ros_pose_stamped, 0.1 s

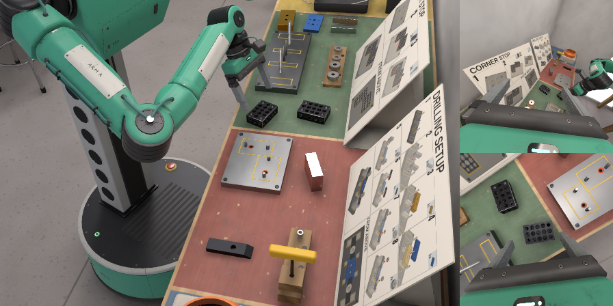R 455 83 66, 39 2 -92, 0 -100 -2, 98. L 468 434 332, 66 -68 -33, -71 -70 2, 110. Base. Camera 1074 -786 886, -46 55 -69, 80 59 -7
right_pose: {position: {x: 0.4548, y: 0.0834, z: 0.0664}, orientation: {x: -0.980, y: 0.001, z: -0.199, w: 0.009}}
right_gripper: {position: 0.0980}
left_pose: {position: {x: 0.4675, y: 0.4344, z: 0.3315}, orientation: {x: 0.755, y: -0.309, z: 0.529, w: 0.233}}
left_gripper: {position: 0.1100}
base: {forward: 0.0000, left: 0.0000, turn_left: 0.000}

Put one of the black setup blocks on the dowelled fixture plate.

right_pose: {position: {x: 0.4607, y: 0.0803, z: 0.0543}, orientation: {x: -0.979, y: -0.001, z: -0.201, w: 0.010}}
left_pose: {position: {x: 0.4675, y: 0.4343, z: 0.3315}, orientation: {x: 0.755, y: -0.309, z: 0.529, w: 0.232}}
base: {forward: 0.0000, left: -0.0001, turn_left: 0.000}
